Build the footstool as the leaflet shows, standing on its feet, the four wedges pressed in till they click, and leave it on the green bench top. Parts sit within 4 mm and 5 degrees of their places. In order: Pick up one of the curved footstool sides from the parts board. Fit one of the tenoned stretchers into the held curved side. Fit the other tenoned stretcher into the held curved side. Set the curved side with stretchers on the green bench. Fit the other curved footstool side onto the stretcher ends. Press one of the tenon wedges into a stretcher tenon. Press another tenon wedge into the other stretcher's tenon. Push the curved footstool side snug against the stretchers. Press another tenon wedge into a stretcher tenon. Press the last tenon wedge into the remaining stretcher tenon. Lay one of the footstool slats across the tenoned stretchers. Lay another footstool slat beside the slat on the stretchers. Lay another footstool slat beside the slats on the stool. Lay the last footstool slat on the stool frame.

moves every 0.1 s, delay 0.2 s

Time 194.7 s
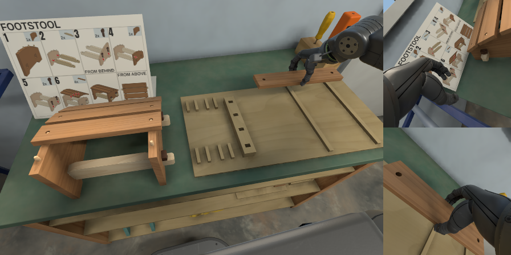C554 R587597372500600500485500599051t513506604i520570606m506570606r491535547l482535543e620545279 L372579331500600500446500416043t512488604i520433605m506433605r492466555l482467550e373544238 E487553

R440478465
R440479465t500516499m499491498r500501500
R440479465498499500500
R439479465
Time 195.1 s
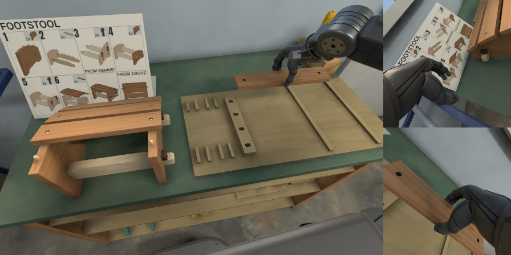C554 R568589362501600499486501599051t513506604i520570606m506570606r491535547l482535543e619542279 L372579331500600500446500416043t512488604i520433605m506433605r492466555l482467550e373544238 E487553

R439480465e479478526
R439481465498500500500e476475528
R439482465e471473530
R438483465e467471530
